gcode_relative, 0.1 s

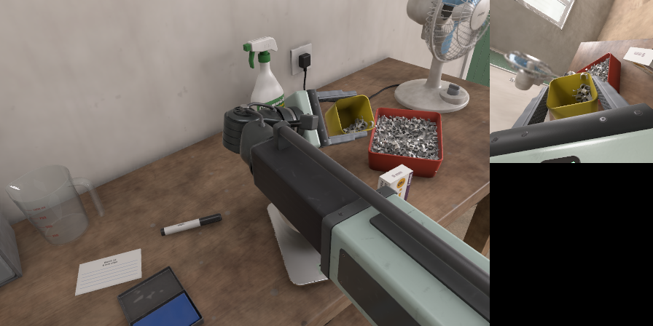R 283 -673 1070, -77 -59 -23, -27 63 -73, 74. Camera 340 -5 1462, 21 -77 -60, -98 -19 -11

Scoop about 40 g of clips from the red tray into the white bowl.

G91 G1 X16.1 Y17.4 Z-0.2 A-0.3 B-0.3 C1.4 S55.3
